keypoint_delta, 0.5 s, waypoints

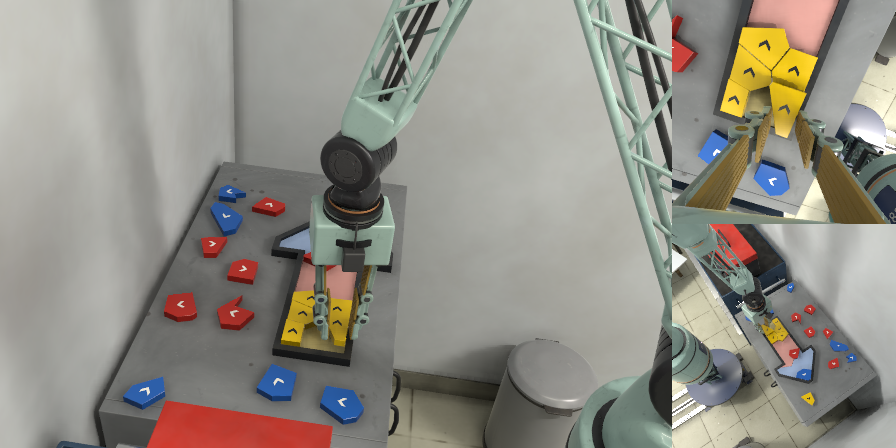R 69 823 815, 0 100 1, 100 0 9, 36. Base. Camera 886, 5 60 80, 100 -8 0

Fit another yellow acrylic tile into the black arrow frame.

R500515497507500502494500502 B500500500
